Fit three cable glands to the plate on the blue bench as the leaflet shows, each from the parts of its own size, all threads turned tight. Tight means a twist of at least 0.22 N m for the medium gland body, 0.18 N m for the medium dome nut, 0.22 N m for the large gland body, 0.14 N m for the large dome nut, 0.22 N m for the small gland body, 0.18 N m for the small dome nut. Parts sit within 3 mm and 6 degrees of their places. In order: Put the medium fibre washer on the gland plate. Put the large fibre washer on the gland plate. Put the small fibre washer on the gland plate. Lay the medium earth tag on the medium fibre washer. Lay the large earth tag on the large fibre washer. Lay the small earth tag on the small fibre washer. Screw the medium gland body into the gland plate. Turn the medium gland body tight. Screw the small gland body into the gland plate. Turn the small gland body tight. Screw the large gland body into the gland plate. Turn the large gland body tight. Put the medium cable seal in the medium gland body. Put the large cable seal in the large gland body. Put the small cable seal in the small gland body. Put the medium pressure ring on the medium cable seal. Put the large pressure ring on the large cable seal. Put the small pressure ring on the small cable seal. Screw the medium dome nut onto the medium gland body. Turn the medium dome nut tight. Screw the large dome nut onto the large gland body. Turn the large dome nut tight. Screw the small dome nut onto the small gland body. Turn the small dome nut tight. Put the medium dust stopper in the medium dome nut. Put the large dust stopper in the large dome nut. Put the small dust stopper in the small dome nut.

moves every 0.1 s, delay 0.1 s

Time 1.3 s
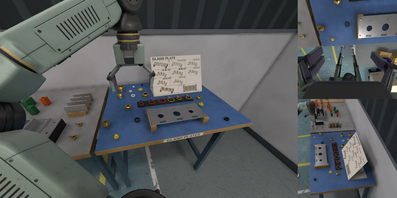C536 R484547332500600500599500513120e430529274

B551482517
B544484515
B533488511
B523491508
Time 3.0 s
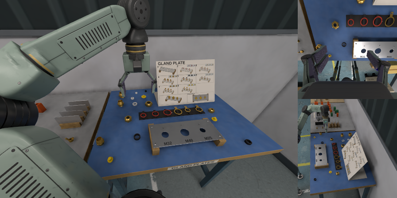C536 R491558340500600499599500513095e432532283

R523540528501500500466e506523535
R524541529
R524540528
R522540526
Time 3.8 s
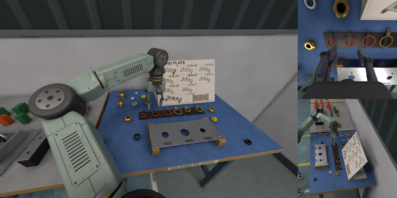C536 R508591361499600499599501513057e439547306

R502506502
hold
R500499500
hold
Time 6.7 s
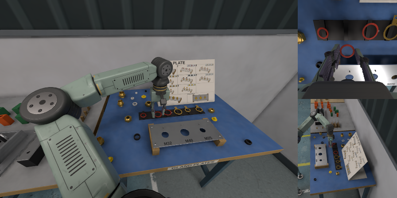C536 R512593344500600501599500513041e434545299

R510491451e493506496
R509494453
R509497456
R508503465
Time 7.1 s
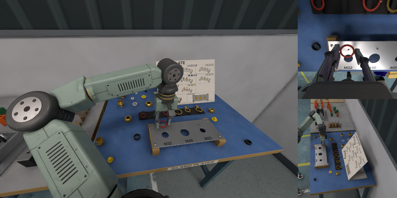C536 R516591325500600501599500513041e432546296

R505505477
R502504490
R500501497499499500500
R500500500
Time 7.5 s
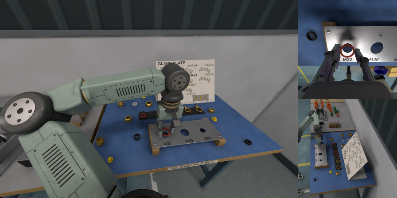C536 R517592319500600500599500514041e431545295

hold
R501503501
R501508501
R501511501
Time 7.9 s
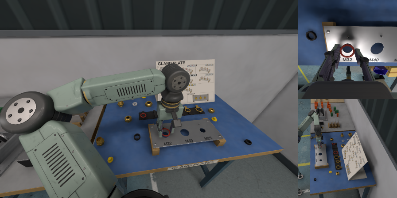C536 R518593319500600500599500514041e431546296

R500510500
R500507500
hold
hold
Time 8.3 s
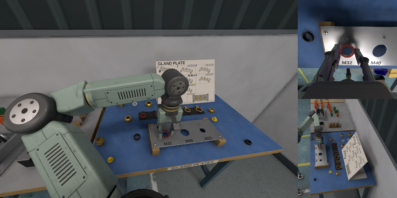C536 R518596319500600500599500514041e431547296

hold
R500500500500500500524
hold
hold
hold
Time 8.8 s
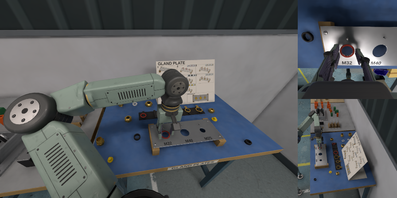C536 R518596319500600500599500514051e431547296

hold
hold
R500495500
R500488500
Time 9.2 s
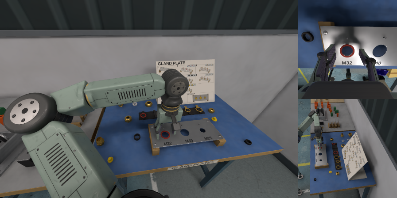C536 R518596319500600500599500514065e431547296

R502485509500497500500
R505486525500492500500
R509493540500487500500e516503521
R511500548500484500500e519507526
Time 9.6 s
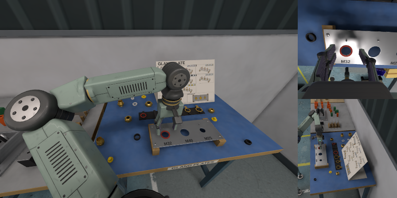C536 R519591326500600500598500522065e435545300

R512506551500482500500
R512507553501481500500
R512509552501481500500
R512512552501481500500
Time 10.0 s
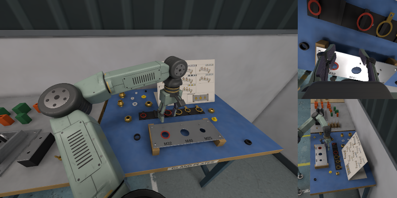C536 R524593347500600499589500546065e445546310

R510517545501484500500
R508522534501488500500
R504519519501493500500
R502510508
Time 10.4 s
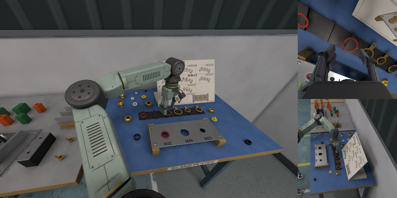C536 R527600363500600499578501563065e452549316

R501503502
hold
hold
R500501500501506499491
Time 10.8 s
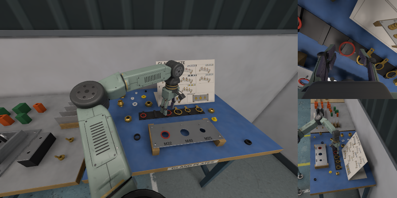C536 R528601364500600499577500564065e452549317

R500502500501512499500
R500502499501515500500
R500502499501516500500
R500502500500516500500
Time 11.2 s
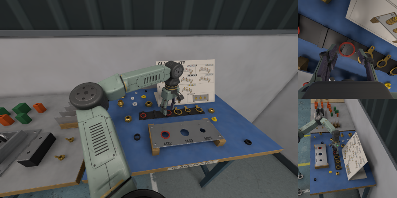C536 R528602364501600501586499550056e451551317

R499503500500515500500
R500502500500515500500
R500502500500515500500
R500502500500515500500
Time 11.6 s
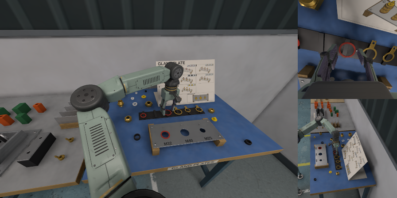C536 R528603364501600501596499527056e450554318

R500503500500514500500
R500504499500509500500
R500505499
R500504500
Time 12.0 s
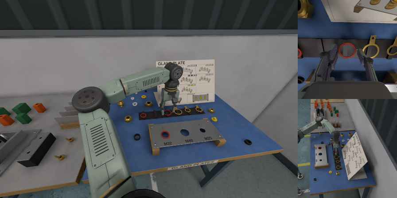C536 R528604364501600501599499514056e450555318

hold
hold
hold
R500500500500500500490
hold
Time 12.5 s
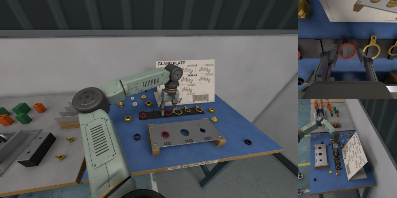C536 R528605364501600501599499514056e450556318

hold
hold
R500496500
R500487500500500501495
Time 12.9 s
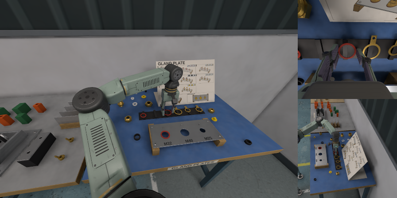C536 R528605364501600500599499514049e450556318

R501479494
R505474483500498500500
R509476470500497500500
R513483460499496500500
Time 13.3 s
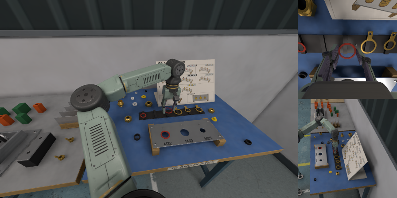C536 R529596360501600501599499516049e450550316

R515490453499496500500
R515494451499496500500e499485491
R516496450499496500500e501494497
R516498451499495500500e504503504
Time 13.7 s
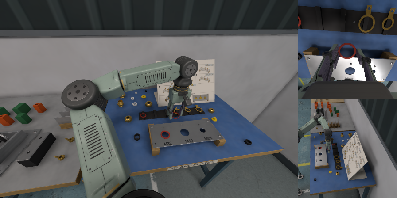C536 R536592338500600501598500522049e450545313

R515502455499496500500e505503505
R511506464
R507507476499499500500
hold
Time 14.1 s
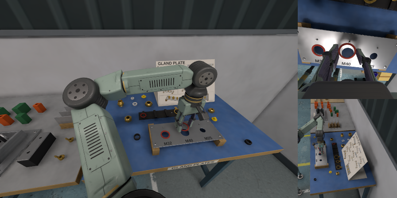C536 R540593323500600501597500525049e452545314

R501502498
hold
hold
R501503500
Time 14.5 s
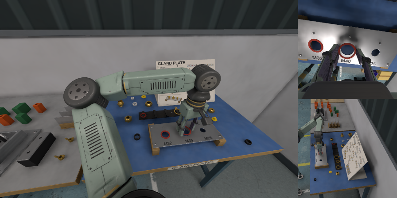C536 R541594322500600500597500526049e452545314

R501506500
R501507500
R500505500
R500503500
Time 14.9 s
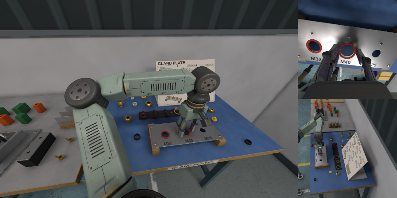C536 R541596322500600500597500526049e452546315

hold
hold
R500500500500500500510
R500500500500500500508
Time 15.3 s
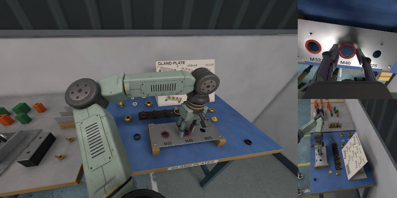C536 R541596322500600500597500526049e452546315

hold
hold
R500496500
R500489500
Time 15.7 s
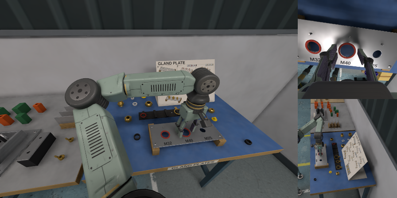C536 R541596322500600500597500526057e452546315

R492484506
R478485516500501500500
R465491525500502500500
R456498531500503500500
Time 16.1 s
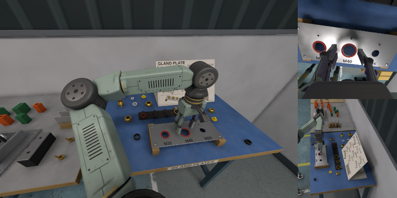C536 R535590326500600500597500525057e446547312

R453503533500504500500
R453505533500503500500
R453506533500503501500e476507480
R453506533500503501500e479497476
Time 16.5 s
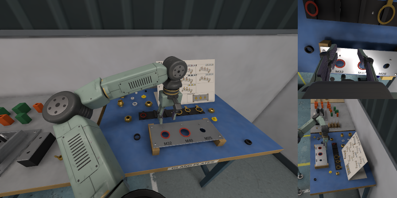C536 R516591340501600500598499520057e434554305

R454507533501504501500e482501480
R452510533501504501500e484508485
R459515528e488501486
R471520521500502500500e492499489
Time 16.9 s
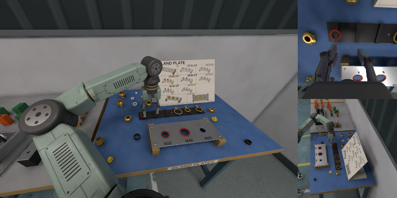C536 R497595353500600500599500515057e428555297

R483518513
R493511506
hold
hold
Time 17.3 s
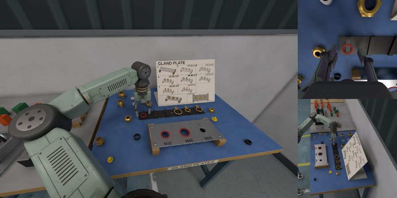C536 R490601358501600499599499514057e426556296

hold
R500500500
R500502500501500500493
R500506500
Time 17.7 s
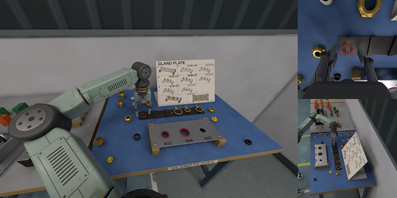C536 R490601358500600500599500514057e426556296

R500509500
R500509500
R500506500
R500502500500500501500
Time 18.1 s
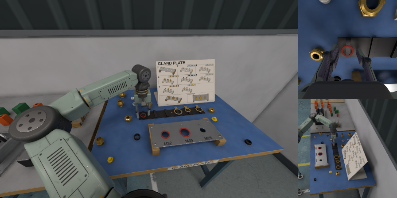C536 R490604358500600500599500514050e426558296

hold
hold
R500500500500500500481
hold
